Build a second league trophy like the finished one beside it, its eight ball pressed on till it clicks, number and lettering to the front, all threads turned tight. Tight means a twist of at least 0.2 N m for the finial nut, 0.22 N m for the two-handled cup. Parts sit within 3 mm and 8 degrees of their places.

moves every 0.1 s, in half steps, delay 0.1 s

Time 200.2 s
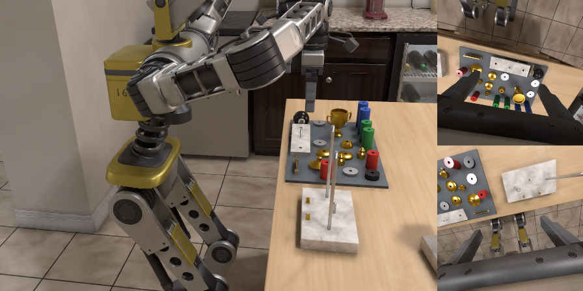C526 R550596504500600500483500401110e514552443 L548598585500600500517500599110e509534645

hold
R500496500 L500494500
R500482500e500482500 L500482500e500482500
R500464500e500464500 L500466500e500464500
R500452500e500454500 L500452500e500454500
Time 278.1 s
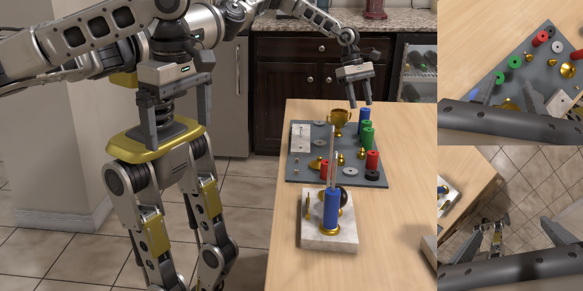C526 R481576418500600500436500423110e413546421 L610632587520590461411500455050e542552640

L537518564499490499500
L520510537
hold
L500500500
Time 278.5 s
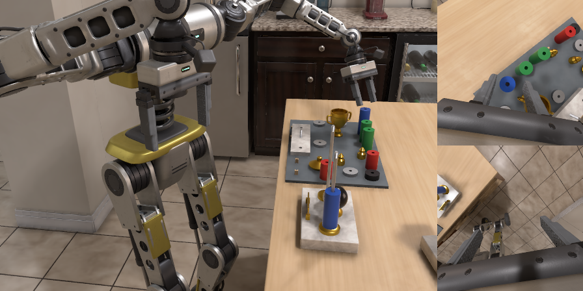C526 R481576418500600500436500423110e413546421 L616635599523589461413500450050e542553639

hold
L501504499
L501524499
L501544499
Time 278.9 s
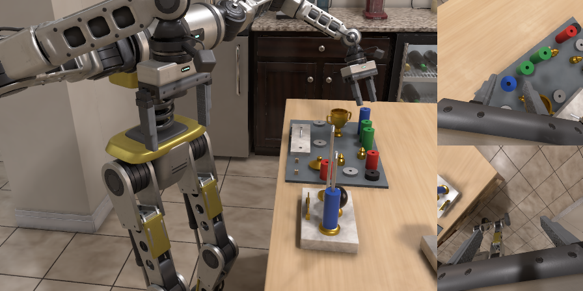C526 R481576418500600500436500423110e413546421 L617636599523589461413501450050e543554639

L500552500500498500500
L500548500
L500532500
L500514500
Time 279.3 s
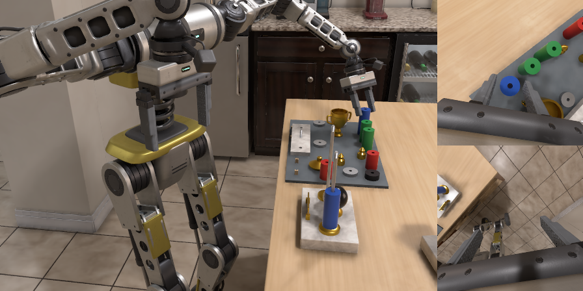C526 R481576418500600500436500423110e413546421 L617646598523589461414500450050e547557637

hold
hold
L500500500500500500491
hold
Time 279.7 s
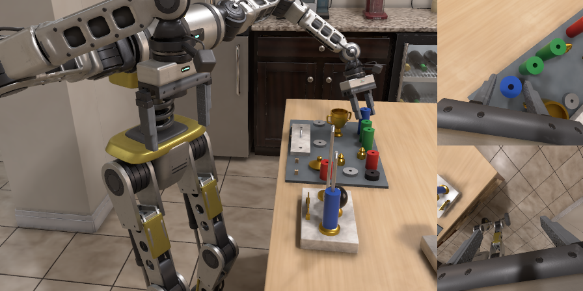C526 R481576418500600500436500423110e413546421 L617647598523589461414500450042e547557637

hold
hold
L500500500500500500481
hold
hold
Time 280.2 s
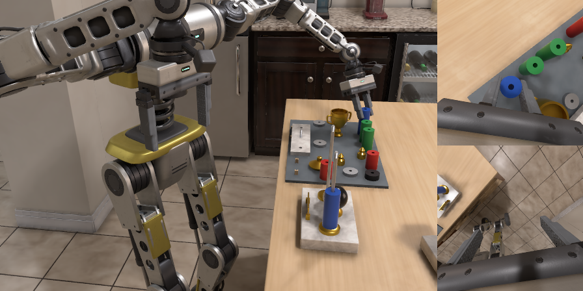C526 R481576418500600500436500423110e413546421 L617647598523589461414500450033e547557637

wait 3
L500474500
L499448499
L498424496503500503500
L497414489504500504500
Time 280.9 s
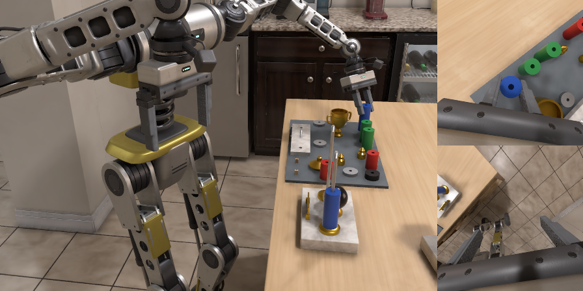C526 R481576418500600500436500423110e413546421 L616640598523589462414500450033e544554639

L489412471507500504500e478484512
L478418453506500503500
L469430433503500503500
L460444420503500503500
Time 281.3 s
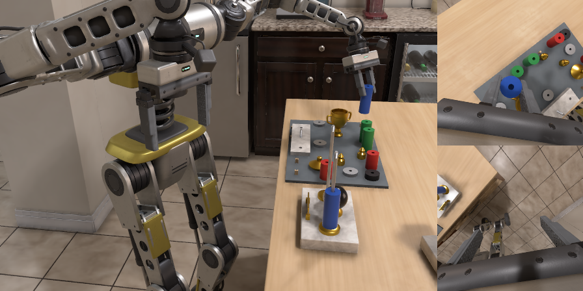C526 R481576418500600500436500423110e413545421 L613621591521592466414501450033e540550641

L456456408503502503500
L455462407
L455466407
L455466407
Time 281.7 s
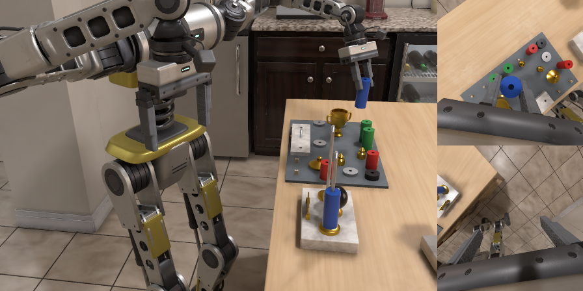C526 R481576418500600500436500423110e413545421 L604612572519593467413501450033e542551639

L453468406501500501500
L455468404
L455470404
L453470406
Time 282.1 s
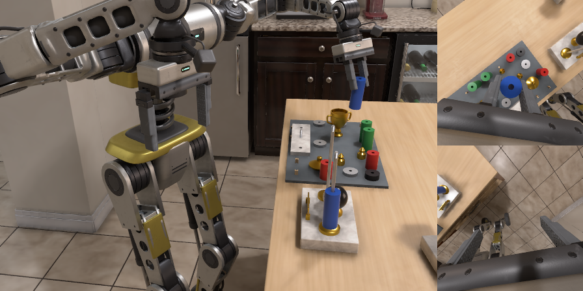C526 R481576418500600500436500423110e413545421 L594605552519593468413501450033e552558632

L452470407
L452470407e565540421
L451470406e563536408
L448470406e558528401
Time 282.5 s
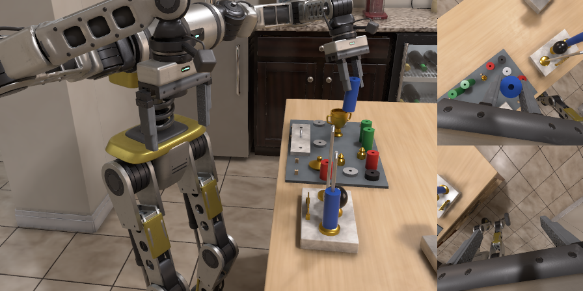C526 R481576418500600500436500423110e413546421 L583598532519593468413501450033e566567616

L445472409497500500500
L444472410494500497500
L441472411493500496500
L440474415493500496500
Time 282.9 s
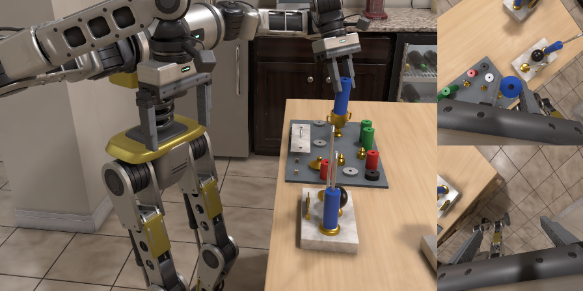C526 R481576418500600500436500423110e413546421 L571592512520592466413501450033e575570593

L444476425493500496500
L453480438493500496500
L473490464
hold
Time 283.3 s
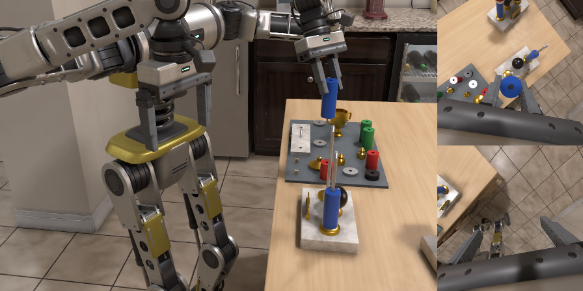C526 R481576418500600500436500423110e413546421 L560587497523589462413501450033e576570576

L500500500499500501500
hold
L501500499
L508502491
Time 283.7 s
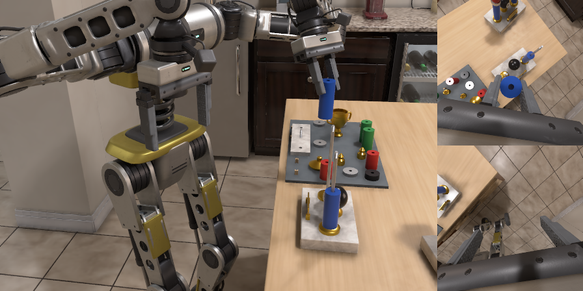C526 R481576418500600500436500423110e413546421 L560587497523589461413500450033e576570576

L516504485
L518506484
L514506485500498500500
L508508488
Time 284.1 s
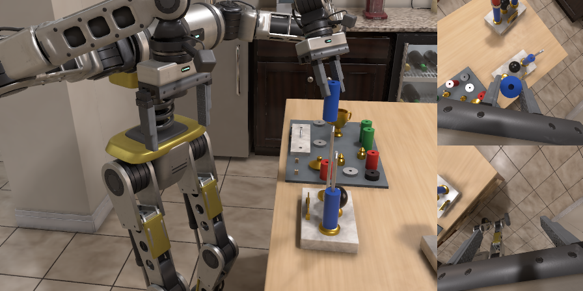C526 R481576418500600500436500423110e413546421 L563588494523589461413500450033e576570575

L504510493
L503512497
L503512500
L503510500
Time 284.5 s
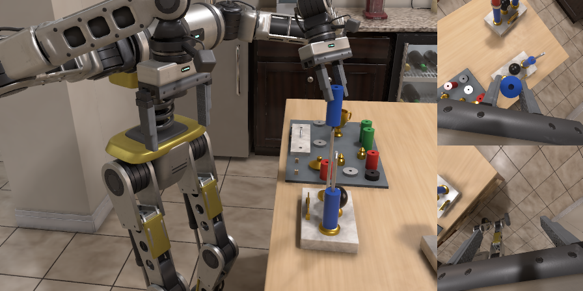C526 R481576418500600500436500423110e413546421 L564591493523589461414500449033e576571575

L500510500
hold
L500502500
hold
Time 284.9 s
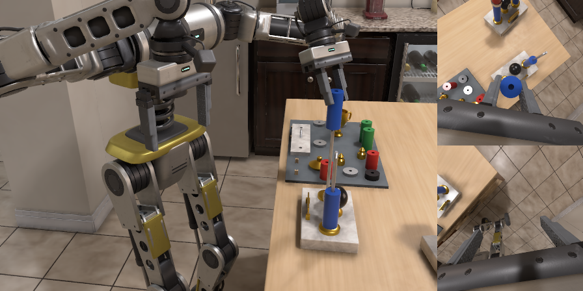C526 R481576418500600500436500423110e413546421 L564592493523589461414500449033e576572575

hold
L500530500
L500562500
L500584500
L500588500
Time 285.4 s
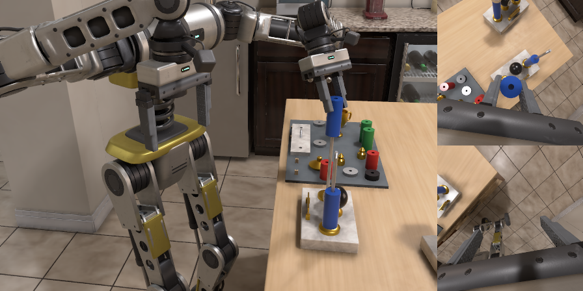C526 R481576418500600500436500423110e413546421 L564601492523589461414500449033e575577578

L500590500
L500590500
L500592500
L500590500
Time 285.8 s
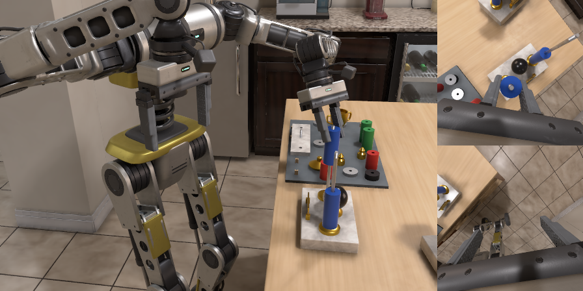C526 R481576418500600500436500423110e413546421 L564621492523589461414500449033e572586582

L500582500
L501570501
L500542500
L500516500499500501512
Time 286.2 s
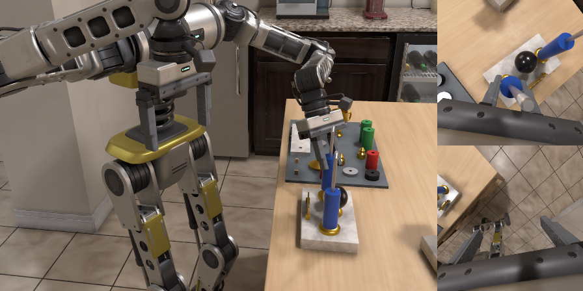C526 R481576418500600500436500423110e413546421 L564637493523589461414500449033e570592584

hold
hold
hold
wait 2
L493492510
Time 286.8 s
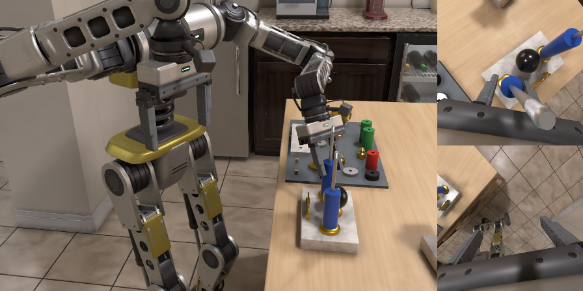C526 R481576418500600500436500423110e413546421 L564638492522589461414500449045e569592584

L487484523
L482480532
L483480536
L502490551503502500500e501474547
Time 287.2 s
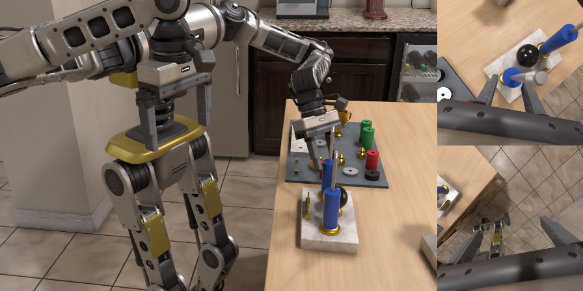C526 R481576418500600500436500423110e413546421 L561635498523589461414500449045e570590589

L528506567504502501500
L553520570503502503500
L565528565501500501513
L573534559
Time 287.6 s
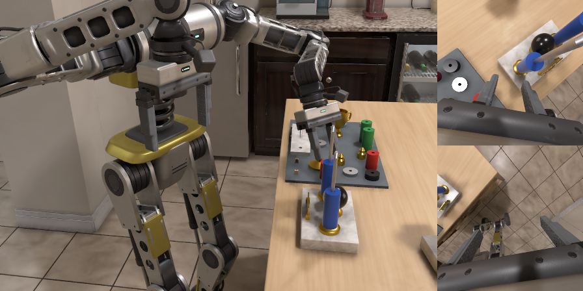C526 R481576418500600500436500423110e413546421 L569636511521590462413500450045e568583605

L576538556499498499500
L572544558
L562550560497500497500
L542550555
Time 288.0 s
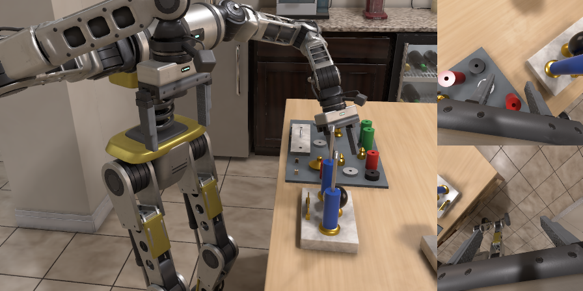C526 R481576418500600500436500423110e413546421 L584645523522590462414500450058e563579615

L525544547
L511526529
L503510511
hold
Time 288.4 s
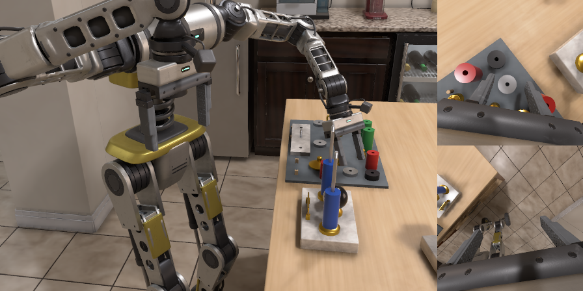C526 R481576418500600500436500423110e413546421 L589653531523589461413500450058e562578619

hold
hold
L500514500
L500530500500502500500
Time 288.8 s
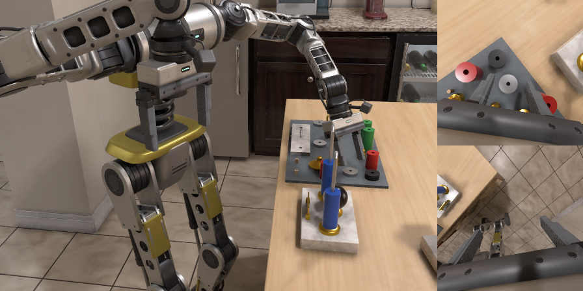C526 R481576418500600500436500423110e413546421 L589654531523589461414500450058e562578618

L500536500
L500532500
L499522499
L499512501
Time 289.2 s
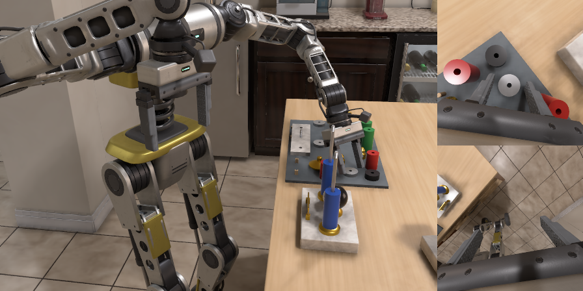C526 R481576418500600500436500423110e413546421 L589660531522589461413500451058e562581617

hold
hold
L500500500500500500491
hold
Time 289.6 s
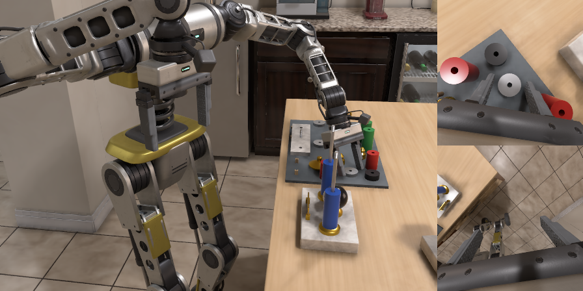C526 R481576418500600500436500423110e413546421 L589661531523589461413500450049e562582617

L500500500500500500482
hold
hold
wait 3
L500486500
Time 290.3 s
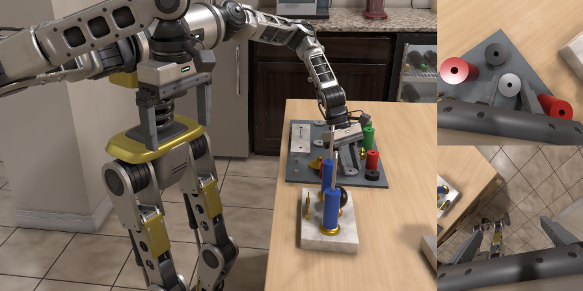C526 R481576418500600500436500423110e413546421 L589661531522589461413500450039e562582617

L498468496
L499448480
L497434462e515486484
L495426444501500501500
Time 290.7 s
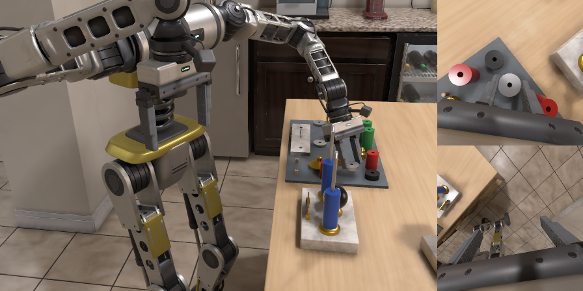C526 R481576418500600500436500423110e413546421 L588651527523589461413500450039e563579616

L493424434
L490424428
L491426427
L490428425
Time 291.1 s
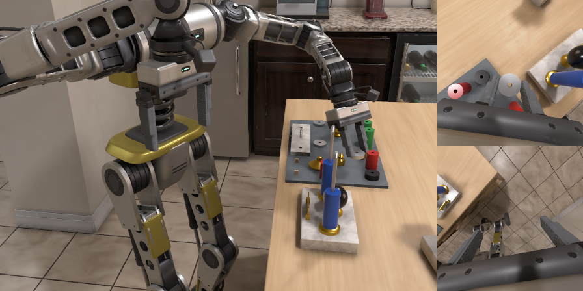C526 R481576418500600500436500423110e413546421 L586635513522590461413500451039e568580606

L487430426501498501500
L484432423
L480434422
L471440422
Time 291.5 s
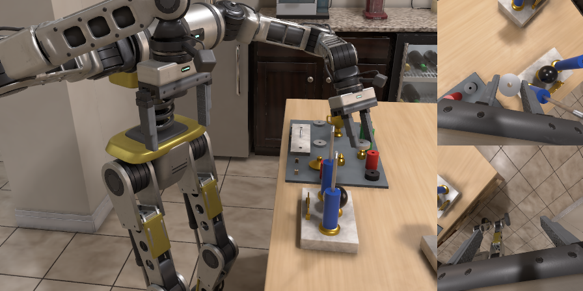C526 R481576418500600500436500423110e413546421 L583620496522590462413500450039e573580588

L460444422
L449450426499500499500
L440456429
L433460431499502499500
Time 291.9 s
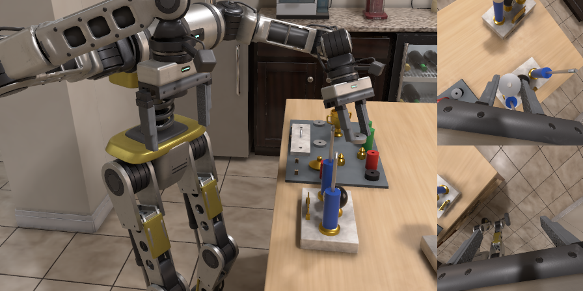C526 R481576418500600500436500423110e413546421 L572609480522590462414500450039e574578569

L432464432
L438470440
L448476453
L471486473
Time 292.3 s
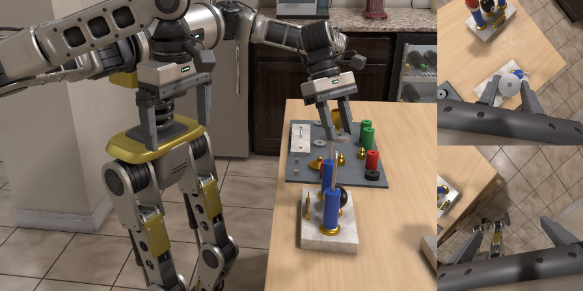C526 R481576418500600500436500423110e413546421 L559602468523590462413501451039e571575553

L490496491497500500500
hold
hold
L502502486
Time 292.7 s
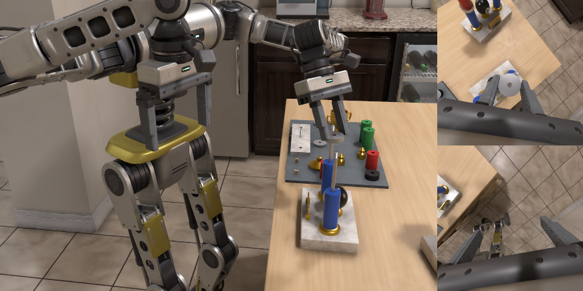C526 R481576418500600500436500423110e413546421 L558602467523589461413500450039e571575552

L502504472
L501506469
L500506476
L501508484
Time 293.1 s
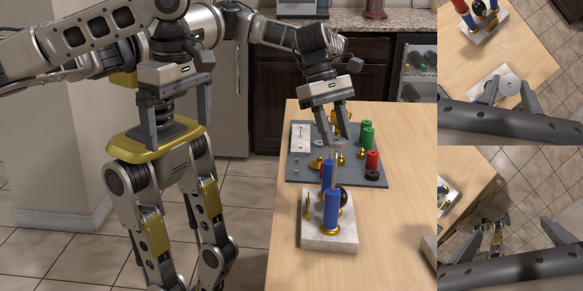C526 R481576418500600500436500423110e413546421 L558603461522589461413500450039e569575547

L500510489
L500512494
L500512497
L500512500
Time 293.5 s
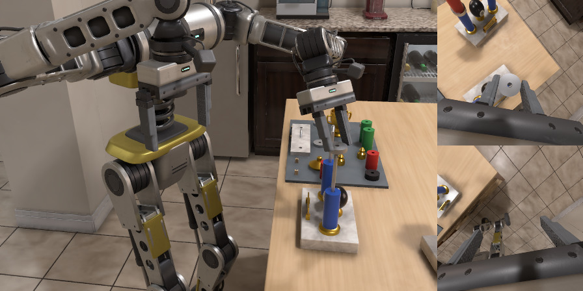C526 R481576418500600500436500423110e413546421 L558605459523589461413500451039e569576546

L500512500
hold
hold
hold
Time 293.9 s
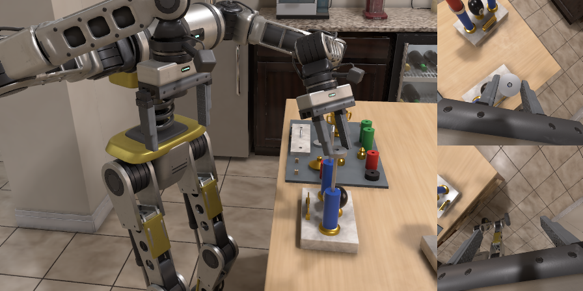C526 R481576418500600500436500423110e413546421 L558607459523589461413500451039e568577547

L500526500
L500556500
L501576501
L501578501
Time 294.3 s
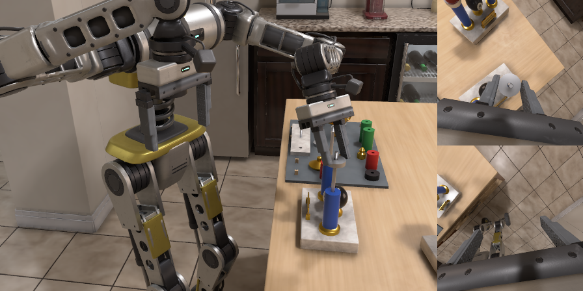C526 R481576418500600500436500423110e413546421 L558616459522589461413500451039e568582548

L500574500
L500562500
L500538500
L500516500500500500513
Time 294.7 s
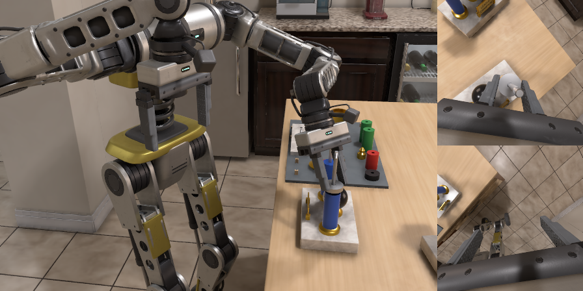C526 R481576418500600500436500423110e413546421 L558629459522589461413500451039e566588550

hold
L500500500
hold
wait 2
L493490513
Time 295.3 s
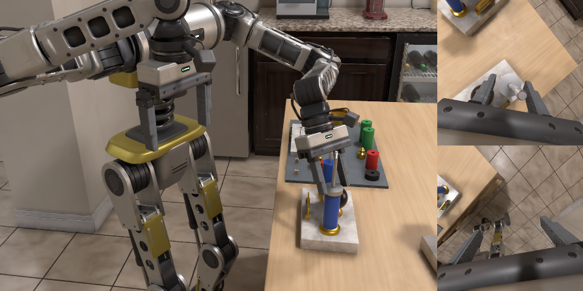C526 R481576418500600500436500423110e413546421 L558630459522589461413500451052e566588550

L483482530501500501500
L470476554506502503500e515486528
L461478575512504505505
L456482595516506509500
